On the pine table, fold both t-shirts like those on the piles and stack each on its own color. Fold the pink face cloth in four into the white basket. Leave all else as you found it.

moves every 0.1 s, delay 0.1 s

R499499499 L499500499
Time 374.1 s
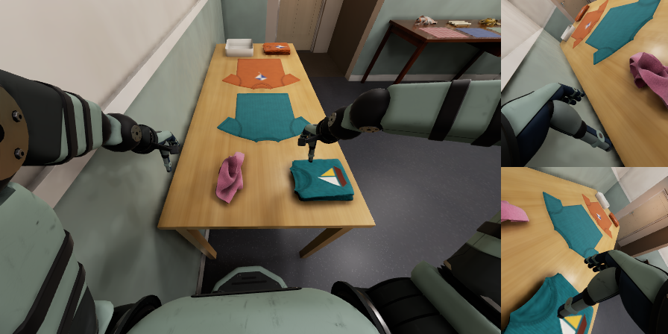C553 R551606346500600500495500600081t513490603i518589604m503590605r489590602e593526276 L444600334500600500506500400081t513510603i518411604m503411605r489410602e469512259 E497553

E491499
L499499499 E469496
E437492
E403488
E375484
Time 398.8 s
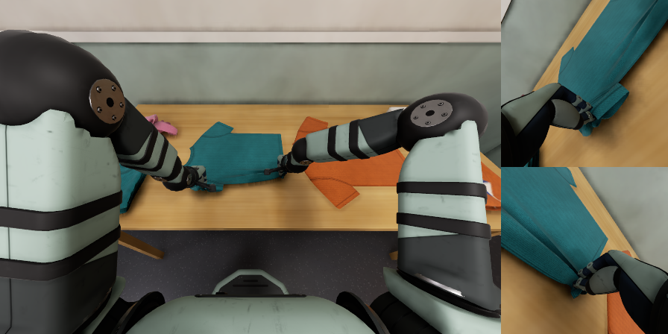C553 R535645352500600495500505600000t512533605i518542606m504543606r489538602e572544299 L459637336500600495500495400000t512467604i518458605m503459605r490462603e460524285 E500552

R500495503494500500500 L500485520495500500500t508458471
R500496503494500500500 L500487520495500500500
R500496502494500500500 L500488521495500500500
R501496502493500500500 L500490523495500500500
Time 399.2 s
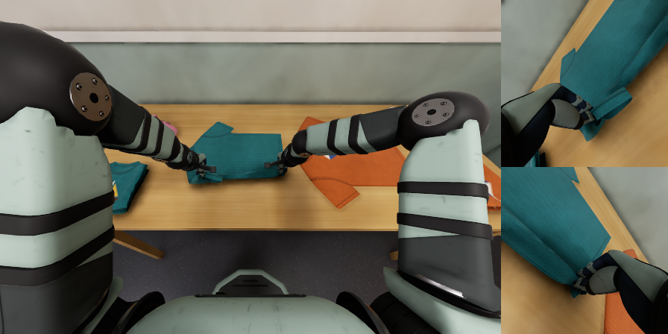C553 R535643353500599484500516599000t512533605i518543606m504543606r489538602e572544299 L459630346500599487500487401000t512467604i518458605m503459606r490462603e459523284 E500552

R501497503493500500500 L500492524494500500500
R500498504494500500500 L500493524494500500500
R500499503494500499500 L500496523495500500500
R500499503494500499500 L500499523495500500500
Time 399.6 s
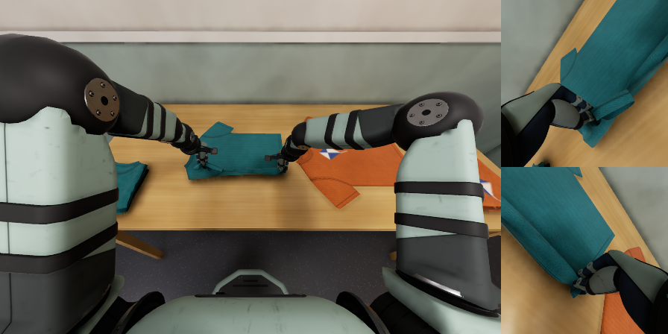C553 R535642354500597476500524597000t512533605i518543606m504543606r489538602e570544300 L459628354500598480500480402000t512467604i518458605m503459606r490462603e458527288 E500552

R500500503493500500500 L500503523494499500500
R500500504493500500500 L500506523494499500500
R500500504494500500500 L500509523495500500500
R500500503494500500500 L500510523495500500500
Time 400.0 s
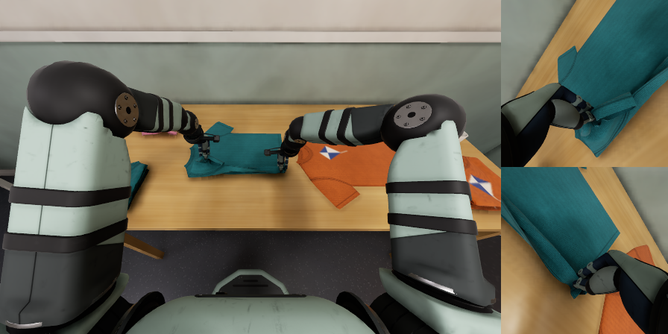C553 R535642356500594467500533594000t512533605i518543606m504543605r489538602e567546301 L459630364500596471500471404000t512467604i518458605m503459606r490462603e456535295 E500552

R500501503493500500500 L500511521495500500500
R500501503493499500500 L500512520495500500500
R501501504494500500500 L500514519495500500500
R501502504494500500500 L500515518495500500500
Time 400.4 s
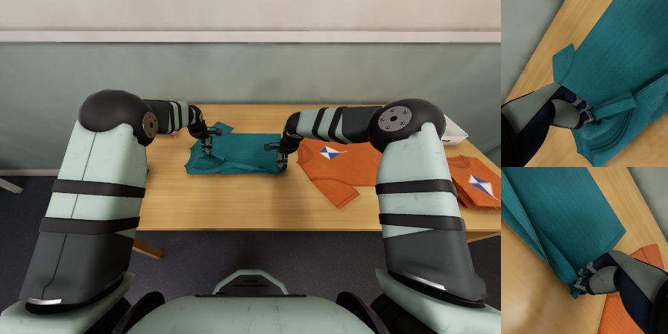C553 R536643358500590457500543590000t512533605i518543606m504543605r489538602e564549303 L459636374500593463500463407000t512467604i518458605m503459606r490462603e455547302 E500552

R500502503494500500500 L500516516496500500500
R500502502494500500500 L500515513497500500500
R500501502495500500500 L500512509498500500500
L501508505498500500500
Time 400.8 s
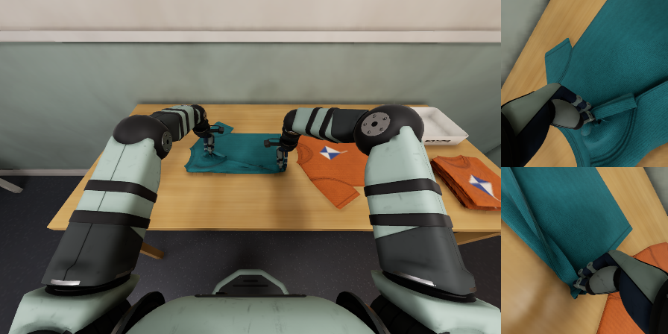C553 R535644359500587450500550587000t512533605i518543606m504543605r489538602e560553304 L459642379500591459500459409000t512467604i518458605m503459606r490462603e454561307 E500552

hold
hold
R500499499500500500500
hold
